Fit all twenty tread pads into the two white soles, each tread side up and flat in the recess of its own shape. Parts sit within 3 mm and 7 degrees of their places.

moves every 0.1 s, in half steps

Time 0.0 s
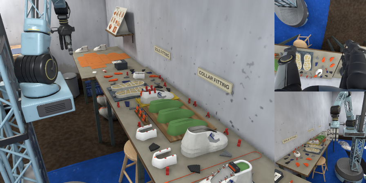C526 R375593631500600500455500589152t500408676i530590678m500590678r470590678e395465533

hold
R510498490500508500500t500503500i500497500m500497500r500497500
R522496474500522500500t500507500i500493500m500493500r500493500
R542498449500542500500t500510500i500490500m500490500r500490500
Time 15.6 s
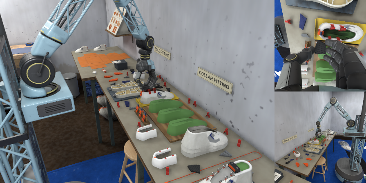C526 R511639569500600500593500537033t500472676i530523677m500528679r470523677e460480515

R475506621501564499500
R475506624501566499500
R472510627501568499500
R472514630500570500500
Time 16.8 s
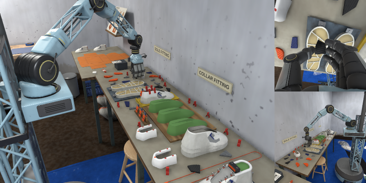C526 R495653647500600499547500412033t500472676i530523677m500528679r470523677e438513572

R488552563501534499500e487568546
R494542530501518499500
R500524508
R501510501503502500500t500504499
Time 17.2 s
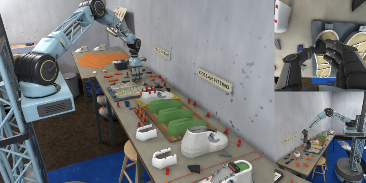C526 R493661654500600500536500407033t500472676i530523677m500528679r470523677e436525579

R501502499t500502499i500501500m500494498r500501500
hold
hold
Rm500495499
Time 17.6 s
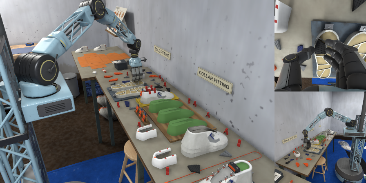C526 R493661654500600500536500407034t500470676i530524677m500528678r470524677e437524579

R501500499
R500508497
R497514497
R497516497
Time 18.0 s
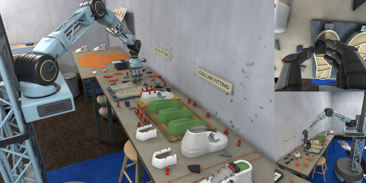C526 R493663653500600500536500407034t500471676i530524677m500528678r470524677e437525579

R499512499
hold
R500504500t500502500m500496499
Rt500501500m500499500
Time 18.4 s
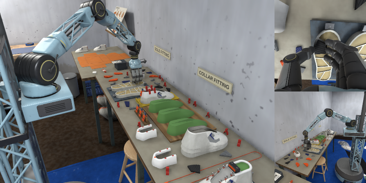C526 R493665653500600500536500407034t500470676i530524677m500528678r470524677e437526579

Rt500499500m500501500
Ri500501500r500501500
Rt500499500i500502500m500501500r500502500
Rt500498500i500504500m500502500r500504500
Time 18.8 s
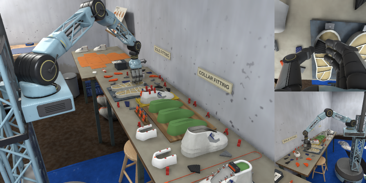C526 R493665653500600500536500407036t500469676i530525677m500529679r470525677e437526579

Rt500495500i500508501m500505500r500508501
Rm500504500
hold
Ri500503500r500504500
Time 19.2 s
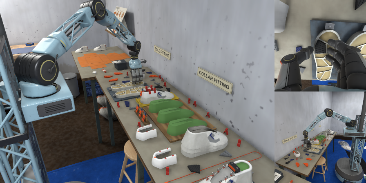C526 R493665653500600500536500407045t500465676i530532678m500533679r470531678e437526579

R501498499
R500490497r500503500
R501482499500498500500r500501500
R507476498500486500500
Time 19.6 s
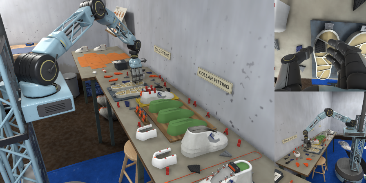C526 R493662653500600500538500407045t500465676i530533678m500533679r470534678e437525579

R515478495500470500500t500498500i500502500m500502499r500501500
R527478492500448500500t500495500i500505500m500505499r500504500
R536480490500430500500m500505500
R542484490500420500500
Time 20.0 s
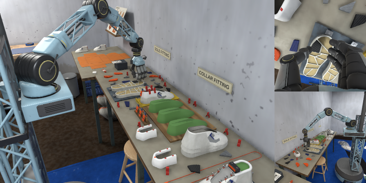C526 R499658652500600500571500430053t500461676i530537678m500538678r470537678e442523575

R543488489500416500500
R542488487500416500500r500501500
R543488489500414500500
R543490489500414500500
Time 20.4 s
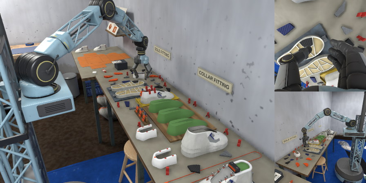C526 R508656649501600500599499484055t500460676i530538678m500538678r470538678e452523569

R545492487500414500500
R545490487501414501500
R543490489500414503500
R543490489500414500500
